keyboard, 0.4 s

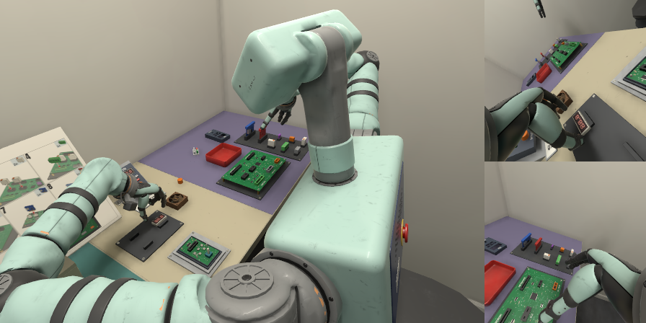R 90 359 777, -41 89 21, 66 13 74, 81, tips 13 -10 103, 18 89 104, 3 90 105. L -254 511 544, 0 100 0, -52 0 -86, 33, tips 12 -8 105, 13 -71 105, 5 -36 62. Base. Camera 564, -1 54 84, 100 2 0

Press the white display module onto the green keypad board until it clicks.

L> d4 f9
